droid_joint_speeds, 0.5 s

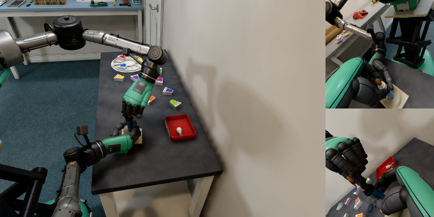R joints 88 15 -119 107 -25 -66 -157, 479 163 879, 33 93 -14, 94 -34 -5, 16, tips 15 30 124, 24 60 126, 5 62 126, -10 43 55, -22 42 51. L joints 103 40 -97 74 132 -97 -83, 479 169 930, -21 12 -97, 54 84 -1, 6, tips 15 -31 124, 16 -59 125, 7 -45 63, -10 -43 56, -22 -41 51. Torso joints 210. Camera 485 -375 1409, 16 75 -65, 98 -17 4

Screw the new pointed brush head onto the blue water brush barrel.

[0.00, 0.00, 0.00, 0.00, 0.00, 0.00, 0.00, 0.99, 0.000, 0.000, 0.000, 0.000, 0.000, 0.000, 0.000, 0.000, 0.000, 0.000, 0.000, 0.000, 0.000, 0.000, 0.000, 0.44, -0.57, -0.66, 0.09, -0.30, -0.42, -1.66, 1.00, 0.000, 0.000, 0.000, 0.000, 0.000, 0.000, 0.000, 0.000, 0.000, 0.000, 0.000, 0.000, 0.000, 0.000, 0.000, -0.001]
